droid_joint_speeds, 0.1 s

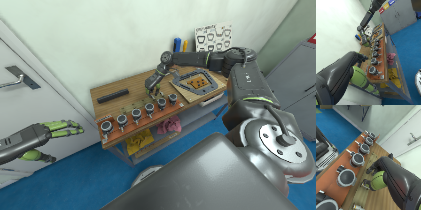R joints 90 53 -104 83 129 -62 -73, 485 -236 77, -3 0 -100, 2 100 0, 9, tips 15 30 124, 15 64 126, 7 44 75, -10 40 66, -21 39 59. L joints 56 84 -54 134 114 -44 -31, 335 170 196, 10 -29 -95, -33 89 -31, 96, tips 15 12 123, 21 -106 124, 4 -106 125, -13 -107 122, -28 -104 102. Torso joints 411. Base. Head -30 52. Camera 87 -37 552, 53 -31 -79, -50 -87 0

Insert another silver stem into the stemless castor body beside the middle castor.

[-0.24, -0.23, 0.06, -0.55, 0.11, -0.11, -0.41, 0.91, 0.000, 0.000, 0.000, 0.000, 0.000, 0.000, 0.000, 0.000, 0.000, 0.000, 0.000, 0.000, 0.000, 0.000, 0.000, -0.04, 0.01, -0.03, 0.01, -0.03, 0.05, -0.04, 0.00, 0.000, 0.000, 0.000, 0.000, 0.000, 0.000, 0.000, 0.000, 0.000, 0.000, 0.000, 0.000, 0.000, 0.000, 0.000, 0.019, 0.000, 0.000, 0.00, 0.00, 0.00]
